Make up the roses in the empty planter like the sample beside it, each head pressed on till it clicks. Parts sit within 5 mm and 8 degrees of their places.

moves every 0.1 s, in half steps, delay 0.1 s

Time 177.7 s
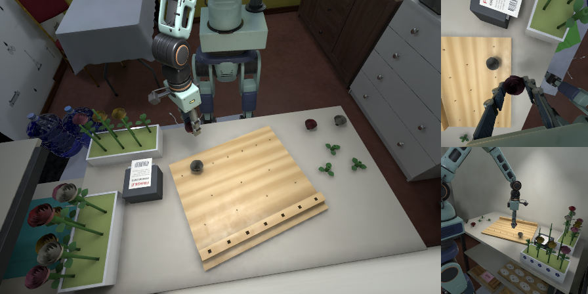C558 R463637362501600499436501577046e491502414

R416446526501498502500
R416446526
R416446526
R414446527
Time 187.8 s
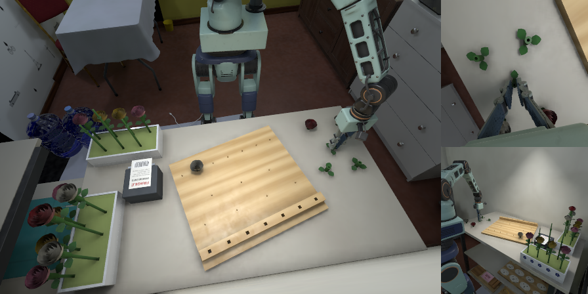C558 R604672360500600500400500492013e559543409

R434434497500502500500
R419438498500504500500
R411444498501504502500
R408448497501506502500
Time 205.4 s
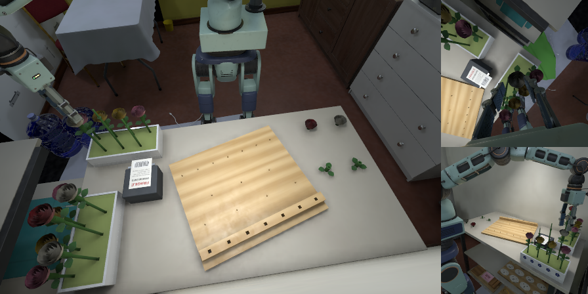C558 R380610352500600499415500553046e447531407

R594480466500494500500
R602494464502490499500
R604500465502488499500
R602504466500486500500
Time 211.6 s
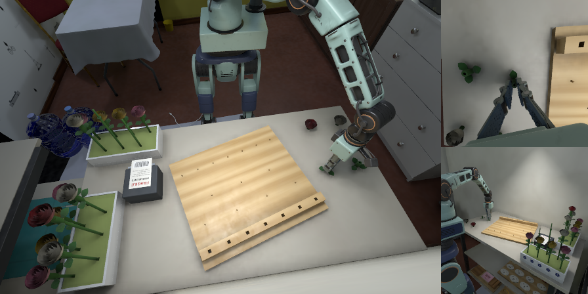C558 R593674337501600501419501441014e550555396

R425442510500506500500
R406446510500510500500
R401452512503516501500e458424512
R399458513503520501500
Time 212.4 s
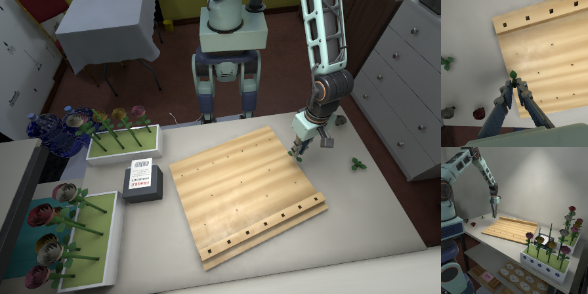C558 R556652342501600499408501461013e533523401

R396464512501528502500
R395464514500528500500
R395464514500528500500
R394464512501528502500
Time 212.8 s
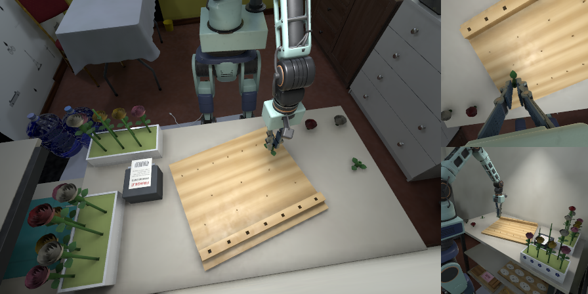C558 R531643345501600499402501483013e519511406

R396464512503526501500
R396466512503526501500
R393464513501528502500
R395464514500528500500
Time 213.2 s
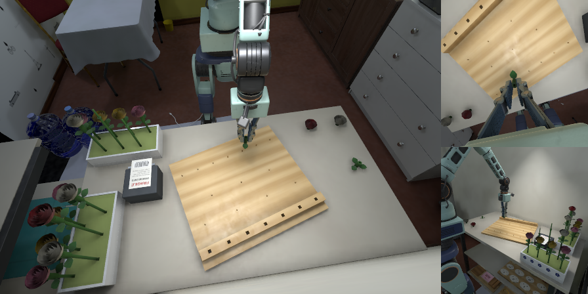C558 R511637347501600500400501501013e511506410

R397464513500528500500
R394466512501526502500
R396466512501526502500
R397464513503528501500
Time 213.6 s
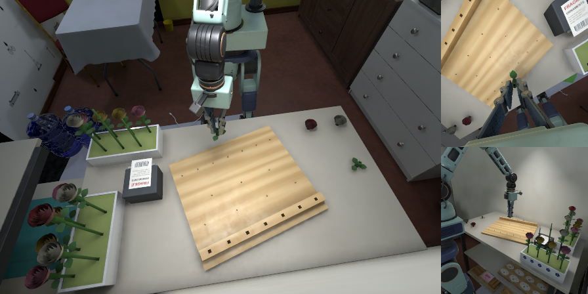C558 R485628350501600499403501524013e500501415

R397464513500528500500e473494509
R394464512500526500500
R397466513501526502500
R397466513501528502500
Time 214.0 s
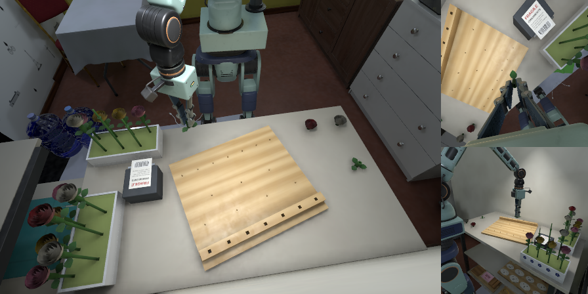C558 R462620353501600499410502543013e493499417

R394464512500528500500
R395466514500526500500
R395468514501522502500
R395470514501518502500
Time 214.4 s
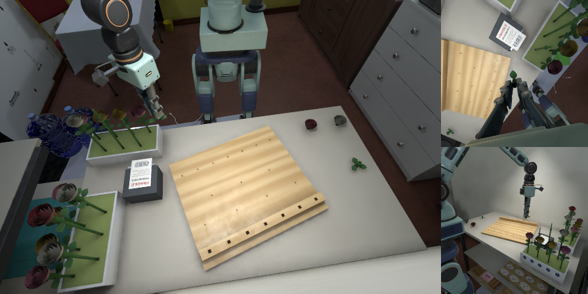C558 R442613355501600499420502559013e487500416

R394474512500516500500
R399488513500512500500
R409502512501506502500
R443522506
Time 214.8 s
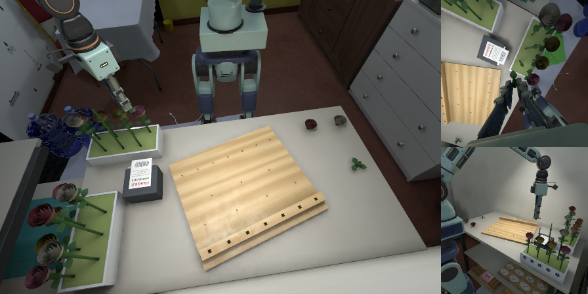C558 R417608358501600499427501569013e474506413

R477534501
R496526499
hold
hold
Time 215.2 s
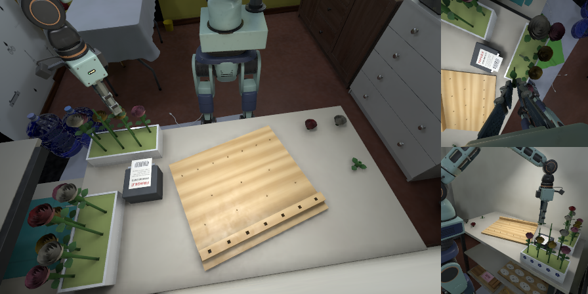C558 R411613359501600499428501569013e472508411

hold
hold
hold
R500512500
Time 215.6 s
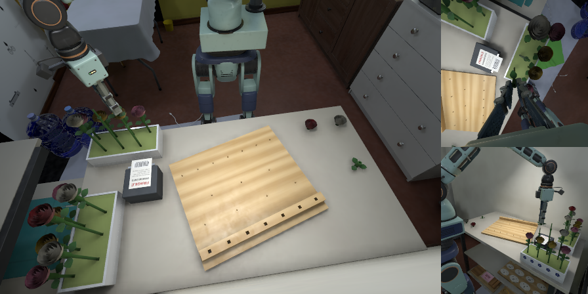C558 R411613359500600499428501569013e472508411

R502524499
R502526499
R500520500
R500516500
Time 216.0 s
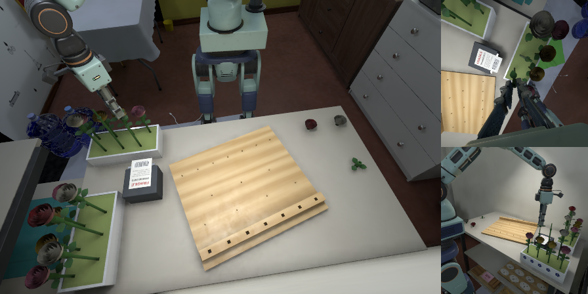C558 R412618359500600499428501569013e472510410

R500514500
hold
hold
hold
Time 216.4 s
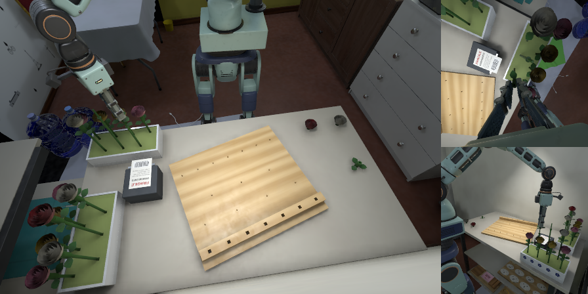C558 R412620359500600499428501569013e471510409

R500514500
R500530500
R498534501
R498528501
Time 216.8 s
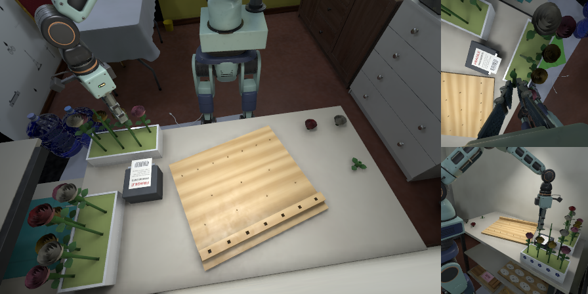C558 R412624359500600500428501569013e471512408

R500520500
R500514500
hold
R500502500
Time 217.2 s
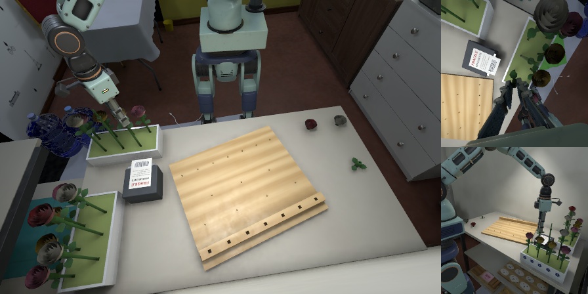C558 R411628359500600499428501569013e469513407

hold
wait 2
R500500500500500500510
hold
hold
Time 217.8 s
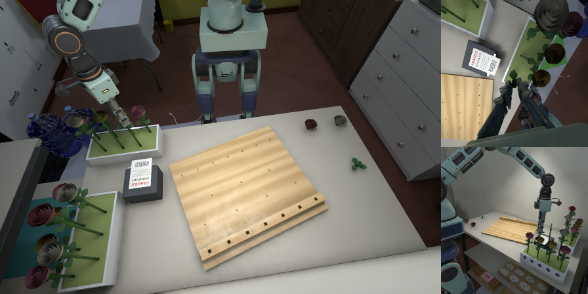C558 R411628359500600499428501569022e469513407

hold
R500496500
R500474500
R506452500500500500538
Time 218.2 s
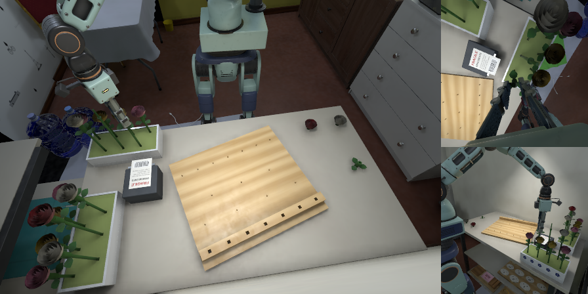C558 R411626359500600499428501569024e470512408

R538450506
R575462511
R598482516
R607500517e564464527
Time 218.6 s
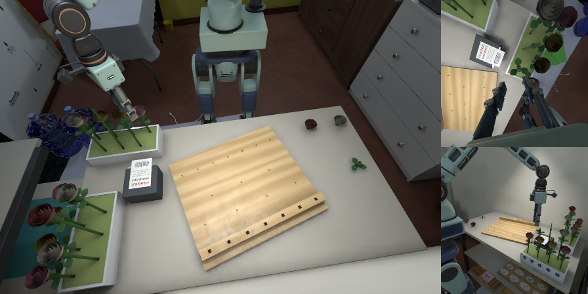C558 R426618361500600499428501569060e479503414

R606512515
R606516515
R609518516
R609518516500498500500
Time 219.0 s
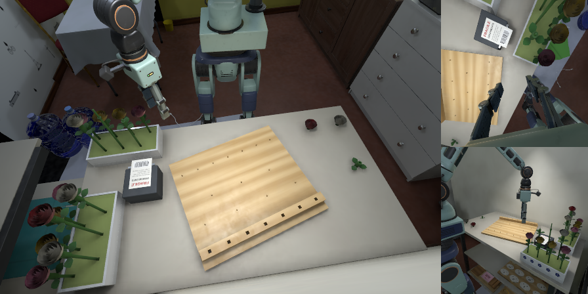C558 R449621365500600499428501569062e491498420

R609518516
R609520516
R606520515
R607520517
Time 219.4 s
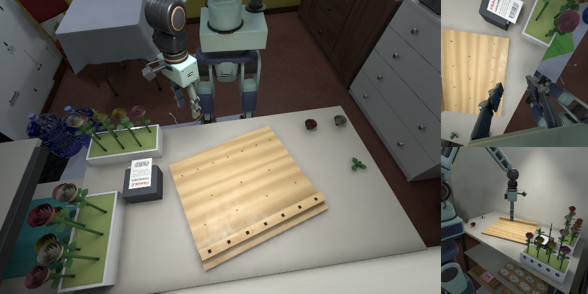C558 R473625369500600499427500569062e500494425

R609520516
R609520516501498497500
R607520517
R607520517
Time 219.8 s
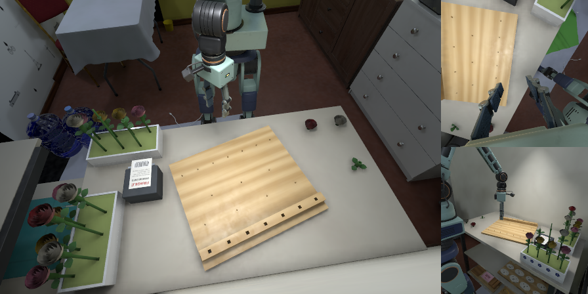C558 R496630373500600500427500568062e509493428

R609520516
R611520516
R607520517
R607520517
